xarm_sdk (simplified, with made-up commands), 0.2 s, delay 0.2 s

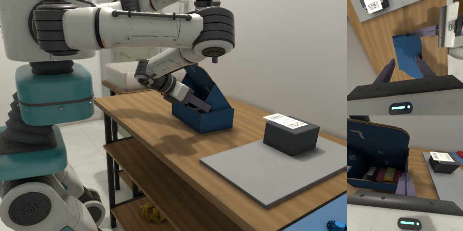R 505 -104 875, 84 1 -54, 1 -100 0, 2. L 545 -19 1017, 9 0 -100, -100 -1 -9, 72. Base. Camera -17 -884 1189, 43 83 -35, 89 -45 3
right.set_servo_cartesian([504.9, -104.0, 874.7, -179.7, -57.5, 0.3])
right.set_gripper_position(12)
left.set_servo_cartesian([545.3, -19.1, 1017.1, -174.6, 0.1, -89.5])
left.set_gripper_position(479)
base.move(0.0, 0.0, 0.0)

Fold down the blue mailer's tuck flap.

right.set_servo_cartesian([504.8, -104.8, 863.3, -180.0, -56.9, 0.5])
right.set_gripper_position(0)
left.set_servo_cartesian([526.1, -19.4, 980.8, -175.5, 0.3, -89.5])
